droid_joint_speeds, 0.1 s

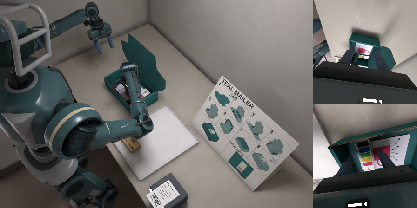R joints 47 7 -63 78 44 -97 65, 453 -2 58, 0 -1 -100, 13 99 -1, 72. L joints 52 40 -41 84 76 -101 -67, 511 239 195, -4 -31 -95, 99 -14 0, 58. Torso joints 478. Base. Camera -103 -720 1234, 42 41 -81, 69 -73 -2

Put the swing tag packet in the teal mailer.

[0.16, 0.19, 0.18, 0.56, 0.23, -0.46, -0.07, 0.35, 0.00, 0.00, 0.00, 0.00, 0.00, 0.00, 0.01, 0.47, -0.001, 0.000, 0.000, 0.00]
